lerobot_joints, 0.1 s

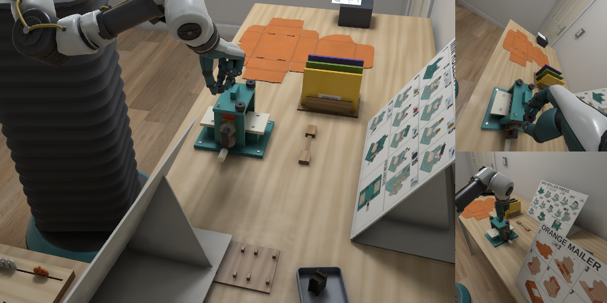R joints 25 45 88 74 -91 -49, 483 -409 182, 0 0 -100, 58 81 0, 15, tips 15 33 124, 24 62 125, 6 63 125, -10 43 56, -22 41 51. Torso joints 428. Base. Camera 522 -1340 720, -2 79 -61, 100 1 -1
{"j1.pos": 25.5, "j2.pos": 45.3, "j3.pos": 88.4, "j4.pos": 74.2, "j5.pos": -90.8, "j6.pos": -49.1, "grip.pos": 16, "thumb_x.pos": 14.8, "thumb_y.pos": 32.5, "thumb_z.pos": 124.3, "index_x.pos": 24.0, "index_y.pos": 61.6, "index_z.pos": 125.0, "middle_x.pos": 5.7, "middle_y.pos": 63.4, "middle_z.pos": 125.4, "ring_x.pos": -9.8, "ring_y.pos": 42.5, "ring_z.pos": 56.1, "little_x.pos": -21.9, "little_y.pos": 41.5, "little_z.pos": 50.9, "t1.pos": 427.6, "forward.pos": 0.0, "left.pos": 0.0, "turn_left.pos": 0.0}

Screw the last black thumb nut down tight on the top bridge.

{"j1.pos": 28.8, "j2.pos": 41.2, "j3.pos": 84.7, "j4.pos": 73.7, "j5.pos": -97.5, "j6.pos": -58.9, "grip.pos": 0, "thumb_x.pos": 15.2, "thumb_y.pos": 45.9, "thumb_z.pos": 120.5, "index_x.pos": 22.9, "index_y.pos": 55.9, "index_z.pos": 123.2, "middle_x.pos": 5.6, "middle_y.pos": 55.6, "middle_z.pos": 122.4, "ring_x.pos": -9.9, "ring_y.pos": 42.7, "ring_z.pos": 55.8, "little_x.pos": -21.6, "little_y.pos": 41.5, "little_z.pos": 50.9, "t1.pos": 427.6, "forward.pos": -0.1, "left.pos": 0.0, "turn_left.pos": 0.0}
